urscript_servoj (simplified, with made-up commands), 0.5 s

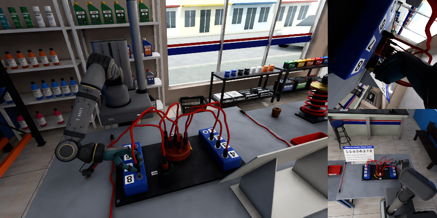R joints 0 59 -23 82 -95 -94 -37, 551 60 108, 65 64 -41, -71 71 0, 10, tips 13 28 104, 17 50 105, 4 50 105. Torso joints 570. Base. Camera 936 81 531, -86 19 -48, 24 97 -5
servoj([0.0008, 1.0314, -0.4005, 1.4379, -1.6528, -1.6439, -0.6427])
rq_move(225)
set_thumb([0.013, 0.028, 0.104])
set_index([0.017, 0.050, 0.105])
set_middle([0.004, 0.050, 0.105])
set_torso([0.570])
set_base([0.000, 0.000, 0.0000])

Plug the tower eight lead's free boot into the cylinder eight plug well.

servoj([-0.0200, 1.0534, -0.4209, 1.4003, -1.6838, -1.6166, -0.5189])
rq_move(255)
set_thumb([0.014, 0.048, 0.096])
set_index([0.017, 0.037, 0.100])
set_middle([0.004, 0.042, 0.102])
